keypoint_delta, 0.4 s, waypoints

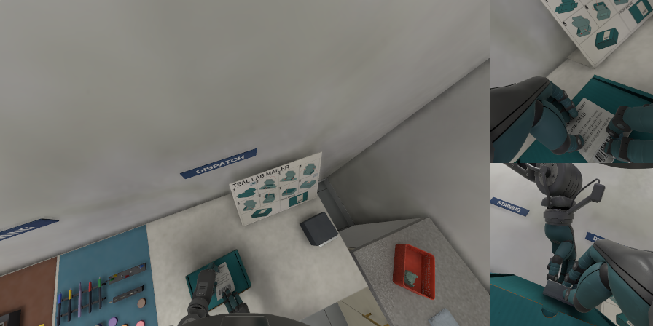R -73 804 -200, -56 52 64, -19 -83 52, 0, tips 15 39 122, 23 48 124, 5 48 123, -10 43 55. L -120 815 -148, 11 99 0, 2 0 -100, 30, tips 15 -24 124, 24 -69 125, 6 -69 125, -10 -40 66. Base. Head 0 66. Camera 902, 0 91 41, 100 0 0

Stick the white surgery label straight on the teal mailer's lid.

R500500500t500498500i500502500m500502500r500500500 L500507499500500495500500504t500500500i500500500m500500501r500501500 B500500500
